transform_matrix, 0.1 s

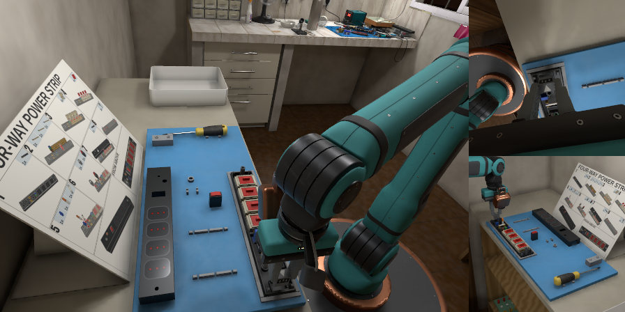R 456 242 71, 0 0 -100, 99 12 0, 25. Camera 601 490 514, -12 -78 -61, -99 8 9
matrix: -0.116 0.993 0.000 0.456 0.993 0.116 0.000 0.242 0.000 0.000 -1.000 0.071; gripper: 0.025

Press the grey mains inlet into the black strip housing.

matrix: -0.113 0.994 0.000 0.456 0.994 0.113 0.003 0.242 0.003 0.000 -1.000 0.068; gripper: 0.012
